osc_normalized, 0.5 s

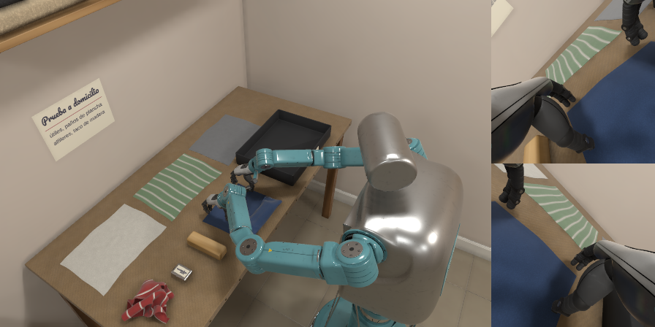R 669 -90 843, 1 0 -100, 100 0 1, 75, tips 15 2 124, 21 92 125, 4 92 125. L 669 95 843, 2 0 -100, -100 0 -2, 75, tips 15 -2 124, 21 -91 126, 4 -91 125. Base. Camera -8 806 2006, 43 -59 -68, -84 -55 -6

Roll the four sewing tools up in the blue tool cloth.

[-0.020, 0.000, -0.093, 0.000, 0.000, 0.000, -0.56, 0.000, 0.000, 0.000, 0.000, 0.000, 0.000, 0.000, 0.000, 0.000, -0.001, 0.001, -0.095, 0.000, 0.000, 0.000, -0.56, 0.000, 0.000, 0.000, 0.000, 0.000, 0.000, 0.000, 0.000, 0.000, 0.000, 0.000, 0.000]
